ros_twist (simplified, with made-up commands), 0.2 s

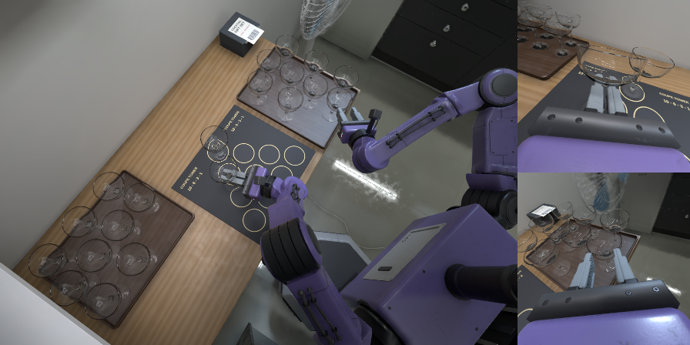R 507 -226 134, 75 -51 -43, -57 -82 0, 36. L 592 193 71, 82 52 -25, 54 -84 0, 10. Base. Camera 353 324 910, 21 -24 -95, -63 -77 6

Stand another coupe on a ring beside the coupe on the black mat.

right_twist: {linear: {x: 0.000, y: 0.000, z: 0.000}, angular: {x: 0.00, y: 0.00, z: 0.00}}
right_gripper: {position: 0.036}
left_twist: {linear: {x: -0.002, y: 0.001, z: -0.034}, angular: {x: 0.00, y: 0.00, z: 0.00}}
left_gripper: {position: 0.009}
cmd_vel: {linear: {x: 0.000, y: 0.000}, angular: {z: 0.00}}
